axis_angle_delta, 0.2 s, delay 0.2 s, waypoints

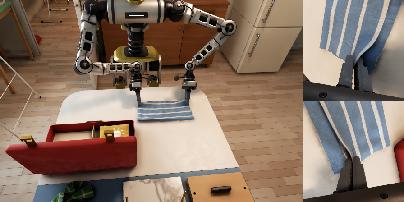R 319 -4 23, 65 7 -76, 76 -11 64, 2. L 329 280 23, 64 -12 -76, -77 -5 -64, 6. Base. Camera 1170 -54 841, -72 10 -68, 11 99 3

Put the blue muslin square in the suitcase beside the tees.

right position: 0.2 0.0 0.2; rotation: -0.82 0.43 0.39 0.3; gripper: 1.4
left position: 0.3 -0.1 0.3; rotation: 0.98 -0.14 -0.11 0.5; gripper: 1.4
base: 0.0 0.0 0.0
